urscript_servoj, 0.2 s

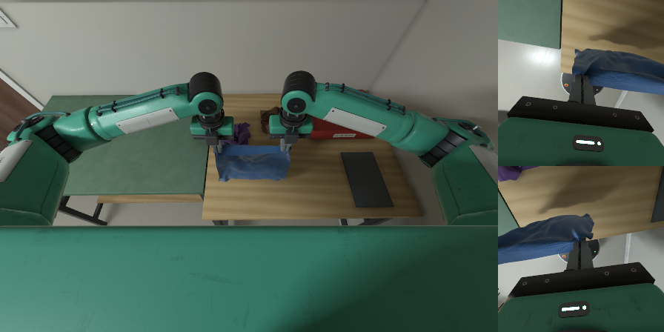R joints 63 34 -72 117 70 -102 77, 482 -114 309, 0 -2 -100, 0 -100 2, 2. L joints 65 33 -74 117 71 -101 79, 477 98 309, 0 2 -100, -1 -100 -2, 2. Torso joints 821. Base. Head 0 60. Camera 123 0 815, 50 0 -87, 0 -100 0
servoj([1.0928, 0.6005, -1.2486, 2.0418, 1.2246, -1.7887, 1.3382]) # right
rq_move(249) # right
servoj([1.1311, 0.5715, -1.2993, 2.0361, 1.2427, -1.7652, 1.3741]) # left
rq_move(250) # left
set_torso([0.821])
set_base([0.000, 0.000, 0.0000])
set_head([-0.0009, 1.0462])

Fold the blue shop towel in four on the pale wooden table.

servoj([1.1507, 0.6156, -1.2927, 2.0642, 1.2739, -1.7621, 1.3708]) # right
rq_move(250) # right
servoj([1.1694, 0.5771, -1.3190, 2.0554, 1.2784, -1.7588, 1.4214]) # left
rq_move(253) # left
set_base([0.000, 0.000, 0.0005])
set_head([0.0006, 1.0464])
